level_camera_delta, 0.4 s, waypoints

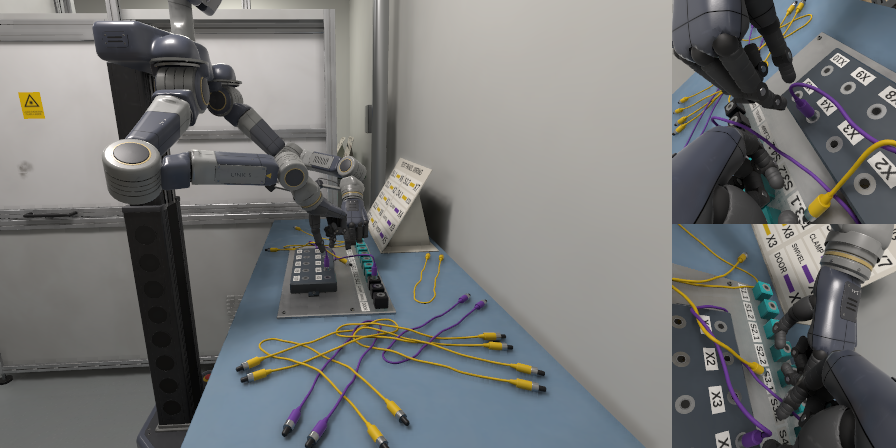R -28 301 903, 6 100 -1, 63 -3 78, 10, tips 15 30 125, 15 65 125, 6 43 74, -10 40 66, -21 39 59. L 29 342 991, 0 100 1, 0 -1 100, 10, tips 17 -29 107, 17 -65 108, 7 -43 74, -10 -40 66, -21 -39 59. Base. Camera 405, 0 26 96, 100 1 0

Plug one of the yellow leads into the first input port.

R500500500500500500499t500500500i499500500m500500500r500500499l501500500 L495522504500476500501t500500500i500500500m500500500r500500500l500500499 B500500500
